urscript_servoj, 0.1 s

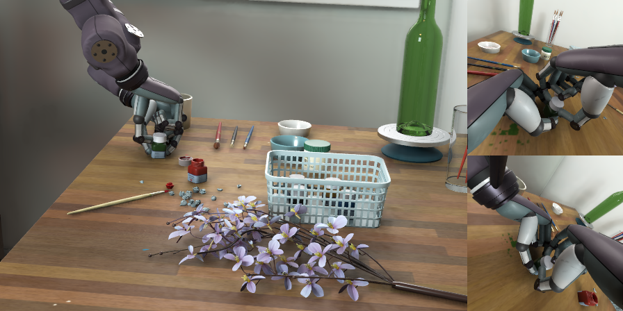R joints 0 40 -2 108 0 -6 -30, 647 -191 28, 7 3 -100, 92 38 8, 10, tips 16 23 121, 16 60 122, 7 35 76, -9 32 67, -22 32 60. L joints 10 74 40 82 38 -9 -42, 656 -188 16, -7 -77 -63, -100 9 0, 14, tips 16 -15 139, 15 -49 142, 7 -37 66, -9 -36 58, -23 -36 52. Torso joints 476. Camera 451 -1665 473, 22 93 -30, 97 -22 4
servoj([-0.0086, 0.6997, -0.0301, 1.8835, 0.0037, -0.1053, -0.5199]) # right
rq_move(233) # right
set_thumb([0.016, 0.023, 0.121]) # right
set_index([0.016, 0.060, 0.122]) # right
set_middle([0.007, 0.035, 0.076]) # right
set_ring([-0.009, 0.032, 0.067]) # right
set_little([-0.022, 0.032, 0.060]) # right
servoj([0.1679, 1.2944, 0.6950, 1.4357, 0.6602, -0.1559, -0.7339]) # left
rq_move(224) # left
set_thumb([0.016, -0.015, 0.139]) # left
set_index([0.015, -0.049, 0.142]) # left
set_middle([0.007, -0.037, 0.066]) # left
set_ring([-0.009, -0.036, 0.058]) # left
set_little([-0.023, -0.036, 0.052]) # left
set_torso([0.476])

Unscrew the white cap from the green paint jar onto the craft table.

servoj([0.3355, 0.7190, 0.3338, 1.8386, -0.2489, 0.0774, -0.6650]) # right
rq_move(255) # right
set_thumb([0.016, 0.029, 0.120]) # right
set_index([0.017, 0.054, 0.120]) # right
set_middle([0.007, 0.035, 0.072]) # right
set_ring([-0.009, 0.033, 0.063]) # right
set_little([-0.022, 0.033, 0.057]) # right
servoj([0.1695, 1.2953, 0.6940, 1.4352, 0.6595, -0.1548, -0.7343]) # left
rq_move(255) # left
set_thumb([0.018, -0.047, 0.131]) # left
set_index([0.020, -0.019, 0.125]) # left
set_middle([0.007, -0.037, 0.067]) # left
